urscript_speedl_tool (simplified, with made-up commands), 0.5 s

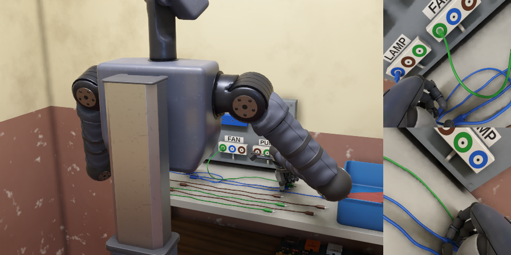R 331 678 1457, 10 100 0, 37 -4 93, 0, tips 17 37 104, 19 56 107, 6 43 70, -9 40 62, -21 39 56. L -4 637 1569, -7 100 6, -37 3 -93, 9, tips 17 -30 106, 18 -64 108, 7 -43 74, -10 -40 66, -21 -39 59. Base. Camera 673, 0 28 96, 100 2 0

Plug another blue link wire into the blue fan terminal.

right: speedl(in_tool([-0.003, 0.000, -0.022, 0.00, 0.00, 0.00]), a=5)
right: rq_move(255)
right: set_thumb([0.001, 0.003, -0.002])
right: set_index([0.001, -0.003, -0.001])
right: set_middle([0.000, 0.000, -0.009])
right: set_ring([-0.002, 0.002, -0.008])
right: set_little([-0.002, 0.004, -0.006])
left: speedl(in_tool([0.000, 0.000, 0.000, 0.00, 0.00, 0.00]), a=5)
left: rq_move(231)
left: set_thumb([0.000, 0.000, 0.000])
left: set_index([0.000, 0.000, 0.000])
left: set_middle([0.000, 0.000, 0.000])
left: set_ring([0.000, 0.000, 0.000])
left: set_little([0.000, 0.000, 0.000])
set_base([0.000, 0.000, 0.000])
